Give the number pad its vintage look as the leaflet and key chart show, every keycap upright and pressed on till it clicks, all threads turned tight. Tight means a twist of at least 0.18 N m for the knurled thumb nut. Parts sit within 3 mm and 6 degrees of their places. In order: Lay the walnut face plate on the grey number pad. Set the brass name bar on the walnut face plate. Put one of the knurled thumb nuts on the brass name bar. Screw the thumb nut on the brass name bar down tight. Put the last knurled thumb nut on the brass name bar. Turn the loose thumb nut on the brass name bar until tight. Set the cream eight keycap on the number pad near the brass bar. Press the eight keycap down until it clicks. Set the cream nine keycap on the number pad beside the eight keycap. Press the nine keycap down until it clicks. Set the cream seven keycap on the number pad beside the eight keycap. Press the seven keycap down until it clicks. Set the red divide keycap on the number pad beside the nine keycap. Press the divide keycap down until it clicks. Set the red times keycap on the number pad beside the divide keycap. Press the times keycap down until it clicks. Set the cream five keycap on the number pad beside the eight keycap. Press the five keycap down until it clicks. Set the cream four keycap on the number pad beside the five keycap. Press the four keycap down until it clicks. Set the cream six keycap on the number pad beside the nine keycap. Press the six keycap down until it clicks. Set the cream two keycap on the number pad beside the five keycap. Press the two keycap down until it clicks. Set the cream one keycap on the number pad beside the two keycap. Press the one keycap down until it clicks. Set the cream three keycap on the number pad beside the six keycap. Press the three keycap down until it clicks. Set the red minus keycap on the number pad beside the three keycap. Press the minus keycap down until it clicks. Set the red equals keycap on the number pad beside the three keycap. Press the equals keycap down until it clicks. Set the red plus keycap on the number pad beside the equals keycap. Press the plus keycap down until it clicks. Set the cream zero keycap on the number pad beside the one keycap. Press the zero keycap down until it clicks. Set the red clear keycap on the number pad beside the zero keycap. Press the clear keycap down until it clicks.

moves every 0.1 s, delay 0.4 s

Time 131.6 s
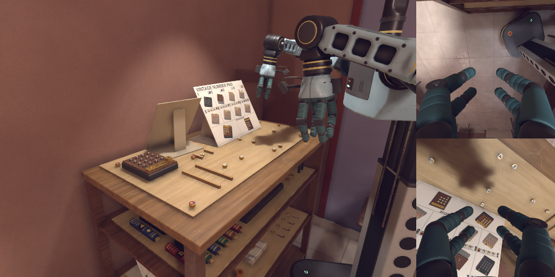C519 R561546529485599502485500401036t519474631i519526631m481526631r481474631e624498581 L566546384511599490566500575030t518523631i519477631m481477631r481523631e608514335

R500500500 B500497514
hold
hold
hold
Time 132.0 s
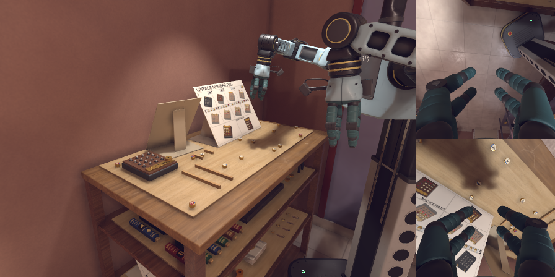C519 R554546522485599501496500400036t519474631i519526631m481526631r481474631e610498580 L576546378512599491557500582030t518523631i519477631m481477631r481523631e625514335

hold
hold
hold
R501504500e499505500 L501504500e499506500
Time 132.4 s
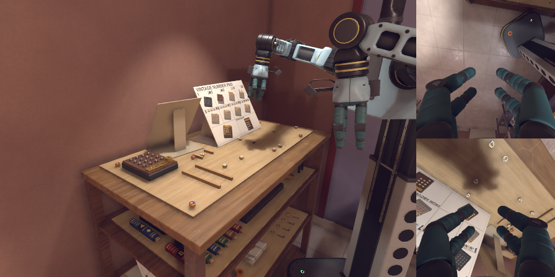C519 R552546519485599500500500400036t519474631i519526631m481526631r481474631e607498580 L578546377513599492554500584030t518523631i519477631m481477631r481523631e628514335

R501511500e499512500 L501511500e499513500
R501521500e500519500 L502521500e500519500
R501528501e500526500 L502529500e501524500
R501532501e500529500 L501532500e501527500
R501532500e500530500 L501532501e501528500
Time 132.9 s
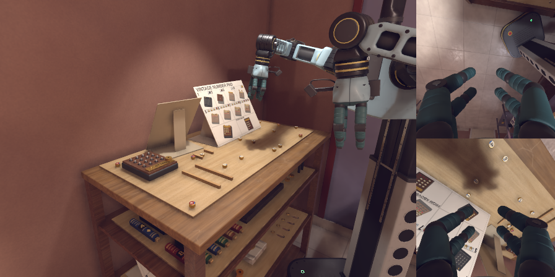C519 R552546519485599500500500400036t519474631i519526631m481526631r481474631e607498580 L578547377513599491554500584030t518523631i519477631m481477631r481523631e628514335

R501531500e499529500 L501530501e500529500
R502527500e499527500 L502526500e500527500
R502523500e500524500 L502523500e499526500
R502524501e500525500 L502524500e499526500
